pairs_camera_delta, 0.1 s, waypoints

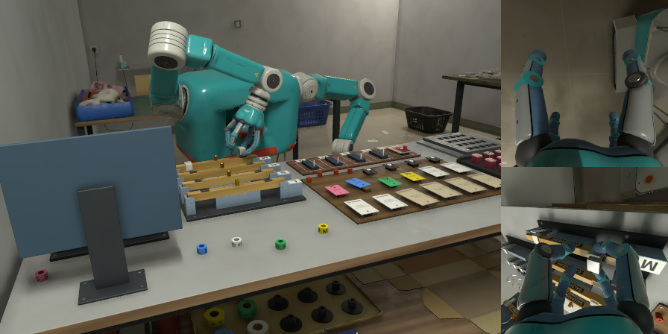R -39 -55 1195, -40 90 15, 83 43 -36, 42, tips 0 -27 123, 27 0 123, 0 28 123, -27 0 123. L 377 124 1718, 4 94 33, -45 31 -83, 126, tips 0 73 123, 73 0 123, 0 -73 123, -73 0 123. Base. Camera 1241, -4 -94 -33

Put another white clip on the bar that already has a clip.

R: position x=+1 y=+18 z=+4 rotation rx=-0.5 ry=-0.1 rz=+0.4 grip=-15 thumb thumb_x=+0 thumb_y=+0 thumb_z=+1 index index_x=-4 index_y=+0 index_z=-1 middle middle_x=+0 middle_y=-5 middle_z=-1 ring ring_x=+0 ring_y=+0 ring_z=+0 | L: position x=+0 y=+0 z=+0 rotation rx=-0.2 ry=-0.1 rz=-0.2 | base forward=+0 left=+0 turn_left=+0.0
